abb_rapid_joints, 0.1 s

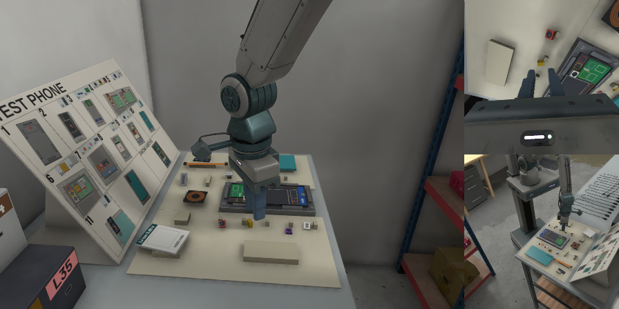R joints -11 48 -22 104 22 35 -71, 554 -69 39, -5 -7 -100, 73 -68 1, 23. Torso joints 559. Camera 391 393 390, 37 -82 -44, -91 -41 -1
MoveAbsJ [-10.8,48.2,-22.4,103.9,22.2,34.7,-70.7], vmax, fine, tool0;
g_MoveTo 22.8;
Set_torso [558.9];

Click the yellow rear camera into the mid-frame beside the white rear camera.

MoveAbsJ [-6.0,46.1,-18.1,106.5,25.1,30.6,-75.4], vmax, fine, tool0;
